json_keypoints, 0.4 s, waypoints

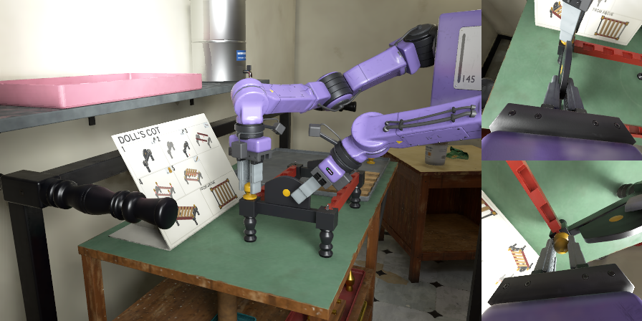R 637 -239 900, 0 0 -100, -32 95 0, 26. L 562 -137 897, 43 -56 -71, -80 -61 0, 14. Base. Camera 1085 597 1204, -44 -86 -25, -89 46 -1
{"right": {"points": [637.0, -238.2, 1019.5, 644.6, -260.7, 899.6, 629.6, -216.7, 899.4]}, "left": {"points": [510.7, -69.4, 981.9, 548.2, -147.5, 897.1, 575.5, -126.8, 896.9]}, "base": [0.0, 0.0, 0.000]}

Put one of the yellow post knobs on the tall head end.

{"right": {"points": [637.1, -237.2, 1018.1, 643.5, -266.7, 898.2, 630.2, -208.8, 898.0]}, "left": {"points": [510.8, -69.2, 981.6, 554.3, -142.9, 896.9, 570.3, -130.8, 896.9]}, "base": [0.0, 0.0, 0.001]}
